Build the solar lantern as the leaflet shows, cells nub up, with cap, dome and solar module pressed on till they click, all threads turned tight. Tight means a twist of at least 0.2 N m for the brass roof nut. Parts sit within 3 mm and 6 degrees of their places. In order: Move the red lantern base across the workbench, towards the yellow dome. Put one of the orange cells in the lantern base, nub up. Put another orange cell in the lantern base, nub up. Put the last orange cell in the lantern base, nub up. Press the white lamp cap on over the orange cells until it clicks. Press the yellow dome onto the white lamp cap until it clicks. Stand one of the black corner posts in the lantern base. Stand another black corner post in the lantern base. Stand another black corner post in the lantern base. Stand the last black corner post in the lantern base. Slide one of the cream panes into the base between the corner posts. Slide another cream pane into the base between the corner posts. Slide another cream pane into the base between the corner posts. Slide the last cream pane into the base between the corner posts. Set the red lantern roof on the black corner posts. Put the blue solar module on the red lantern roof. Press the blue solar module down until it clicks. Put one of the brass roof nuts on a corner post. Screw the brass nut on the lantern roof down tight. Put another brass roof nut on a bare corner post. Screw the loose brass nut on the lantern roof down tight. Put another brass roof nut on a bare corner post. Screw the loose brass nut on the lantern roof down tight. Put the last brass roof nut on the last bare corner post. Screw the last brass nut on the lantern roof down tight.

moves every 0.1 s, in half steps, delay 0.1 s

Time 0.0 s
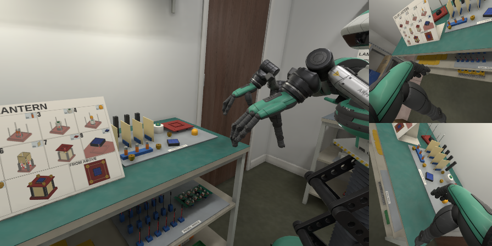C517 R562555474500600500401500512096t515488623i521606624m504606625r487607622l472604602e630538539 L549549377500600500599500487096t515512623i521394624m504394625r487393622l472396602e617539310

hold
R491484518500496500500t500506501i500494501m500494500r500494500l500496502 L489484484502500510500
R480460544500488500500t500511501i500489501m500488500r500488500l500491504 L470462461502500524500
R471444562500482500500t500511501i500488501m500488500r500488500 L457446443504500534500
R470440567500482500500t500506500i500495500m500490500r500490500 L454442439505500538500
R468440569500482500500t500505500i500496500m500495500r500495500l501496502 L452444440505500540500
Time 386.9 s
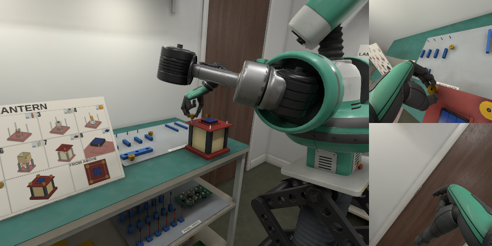C517 R597519568459576550452435559072t516488623i515606623m506544574r490540566l479539559e704511491 L511559476498600501599502490018t515470624i524439625m506438625r490457556l478458551e494504398

L500508500
L502508499
L502508499
L501510497
hold
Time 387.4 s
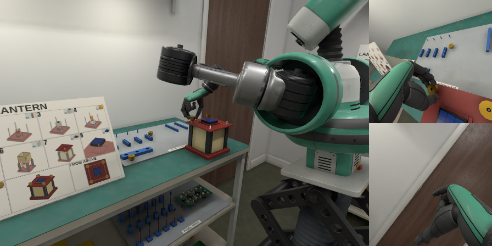C517 R597519568459576550452435559072t516488623i515606623m506544574r490540566l479539559e704512491 L511561476498600501599502490018t515470624i524438625m506438625r490457556l478458551e494504399

L500502500
hold
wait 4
L500500500499504498500
L500498500497514495500t502483495i498510497m500508497
L500498500498550497500m500507497
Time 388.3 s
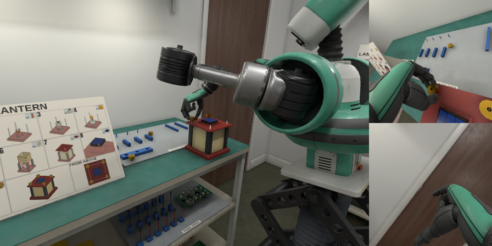C517 R597519568459576550452435559072t516488623i515606623m506544574r490540566l479539559e704512491 L511562476499600500599501486018t515470624i524438625m506438625r490457556l478458551e494505397

L500498500499590498500t502484496m500507498e479502417
L502498499502610499500i499509498
L502498499502614499500t501485496m500506498e485516397
L502498499502610499500i499509497
L500498500502606499500
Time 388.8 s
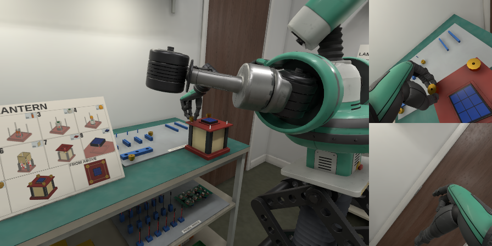C517 R597519568459576550452435559072t516488623i515606623m506544574r490540566l479539559e704511491 L511561475500600498549499413018t516470624i524438626m506437625r490457556l478458551e490507375

L500498500503600498500e500514449
L500496500503596498500
L500496500503592498500
L498496501502592499500
L498498501503596501500
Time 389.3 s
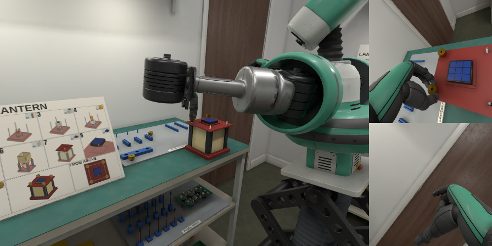C517 R597519568459576550452435559072t516488623i515606623m506544574r490540566l479539559e704512491 L511562475500600499473499404018t516471625i524438625m506438625r490457556l478458551e490511369

L500498500502604499500
L500496500500610500500
L500498500500614500500
L500498500500616500500
L500498500500616500500e526498610
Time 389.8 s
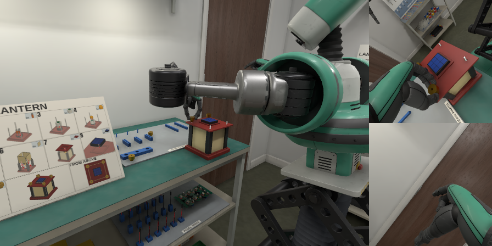C517 R597519568459576550452435559072t516488623i515606623m506544574r490540566l479539559e704512491 L511562475500600500403500477018t516471625i524438625m506438625r490457556l478458551e491517390

L501498502500610500500t499488497i499508498m500505498
L501498502498570501500t500496499i499503499m500502499
L500498500498520501500t500501500i500499500m500499500e509492523
L500498500499460503500i500499500m500498500
L499498498498414504500t499501500i500498500m500498500
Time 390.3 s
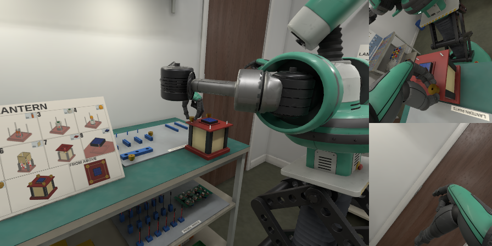C517 R597519568459576550452435559072t516488623i515606623m506544574r490540566l479539559e704511491 L511562476501600500403501524021t517472625i524436626m506437625r490457556l478458551e495516403

L498500497498390501500t499502500i500498500m500497500e471498401
L499498498499384498500t500504500i500496500m500496500
L501498497499384498500
L501500497500386500500t500501500r500501502l500501501e494482408
L502498499500394500500i499499500m500499500r500502504l500502504
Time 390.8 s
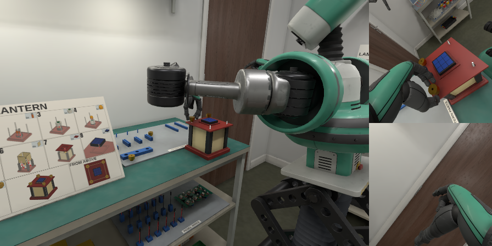C517 R597519568459576550452435559072t516488623i515606623m506544574r490540566l479539559e704511491 L511562476499600499434499425030t516476625i524432626m506432625r490457556l478458551e489514376

L502498499502402499500t499499500r500503505l501503504
L502500499500406500500r500501506l501501505
L500500500500408500500
L500500500498408501500r500499503l500500503
L500500500498402501500r500500502
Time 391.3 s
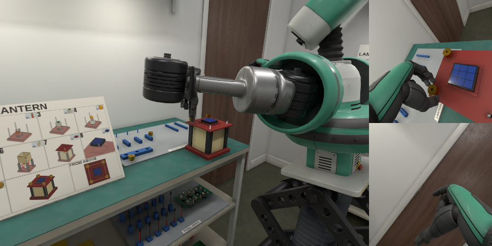C517 R597519568459576550452435559072t516488623i515606623m506544574r490540566l479539559e704511491 L511562475501600499513499401029t515475625i523431626m506432625r490459564l479460557e490510369

L500500500499396503500r500500502l500500502
L500500500499390503500
L500500500498386504500t500497500i500503500m500502500r500501501l501500501
L498500501497384502500t500493500i500507500m500505500
L500500500497388502500e524492607
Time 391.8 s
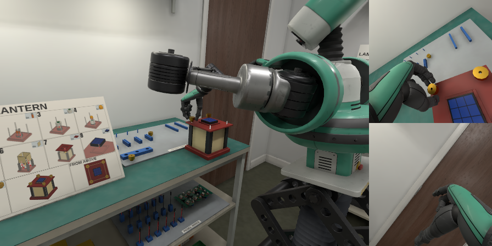C517 R597519568459576550452435559072t516488623i515606623m506544574r490540566l479539559e704511491 L511562475501600501590499457024t515473625i523434626m506434625r490460566l479461559e491508389

L500498500498424504500t500494499i500507499m500505500
L500498500498476504500t501496499i500503499m500501499
L499500498498536501500t502491497i499505498m500504498r500500499l500500499
L499500498498584501500t503485496i499506498m499506497r500500497l500500497
L499498498500608500500t502484495i499508497m499507497e480508403
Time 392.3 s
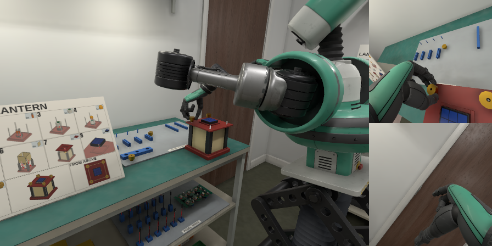C517 R597519568459576550452435559072t516488623i515606623m506544574r490540566l479539559e704511491 L511562476500600500592500460019t516470624i524437626m506436625r490460565l479461558e491508390

L499498498502614499500i499508498r500500497
L499498498502614499500r500500497l501499498e493514406
L500496500503610501500t500486496l501499498
L498496501504606500500r500500497l500499498
L498496501503600498500
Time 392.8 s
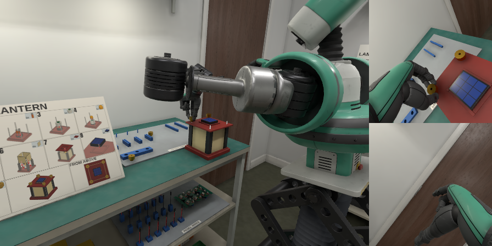C517 R597519568459576550452435559072t516488623i515606623m506544574r490540566l479539559e704511491 L511562475500600499516499401018t516470624i524438626m505436625r490460560l479460554e489511370

L498496501503596498500m501505498r500499497l500500498
L498496501503596501500e499508517
L498496501503598501500l500499498
L499496503502602499500r499499498
L499496503501610497500
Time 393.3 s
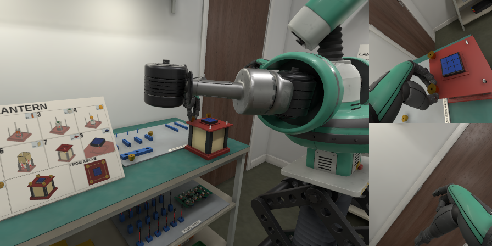C517 R598519568459576550452435559072t516488623i515606623m506544574r490540566l479539559e704511491 L511562475499600499434499425018t516470624i524437626m507436625r490459557l478459552e489515375

L499496503501616497500e509512597
L501496502502616499500t499486496r500498499l500500499
L501496502500616500500
L501496502500610500500e533496606
L504496502499574498500
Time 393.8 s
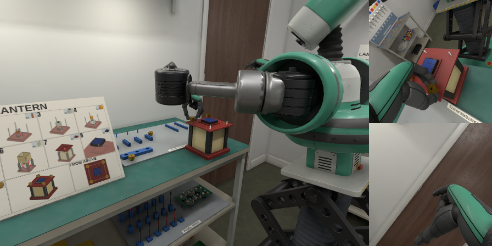C517 R597519568459576550452435559072t516488623i515606623m506544574r490540566l479539559e704511491 L511562475500600500400500508018t516470624i524437626m507436625r490457556l478458551e492517395

L503496501500532500500
L503496501
L503494501498502501500
hold
hold
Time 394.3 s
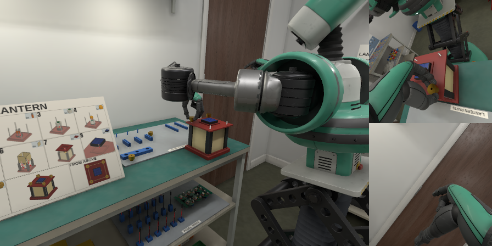C517 R597519568459576550452435559072t516488623i515606623m506544574r490540566l479539559e704511491 L511562475500600500405500531018t516470624i524437626m507436625r490457556l478458551e495517404

L503496501
L502498499
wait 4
L500498500
hold
hold
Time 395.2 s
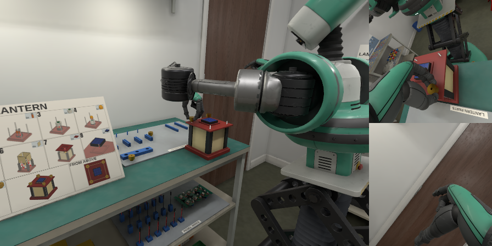C517 R597519568459576550452435559072t516488623i515606623m506544574r490540566l479539559e704511491 L511562475500600500405500531018t515470624i524437626m507436625r490457556l478458551e495517404

hold
L503498501500496500500t500491498i499505498m500503499
L503496501500484500500t500499500i500501500m500501500
L503496501500448500500t500501500i500499500m500499500
L501496502500410500500t500501500i500498500m500498500e473502419
L499498498500390500500t500501500i500498500m500497500
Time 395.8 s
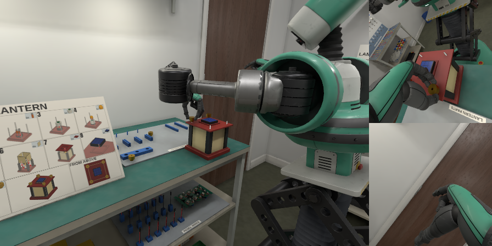C517 R597519568459576550452435559072t516488623i515606623m506544574r490540566l479539559e704511491 L511562476499600499400499496023t515473625i525436626m507435625r490457556l478458551e492517396

L500498496500386500500t501501500i500497500m500497500e478492392
L501500497502386499500t501503499i500496500m500497500
L500500500502386499500m500499500
L500500500502392499500i499497500r500501502l500501501e500480426
L502498499502400499500r500504503l501503503
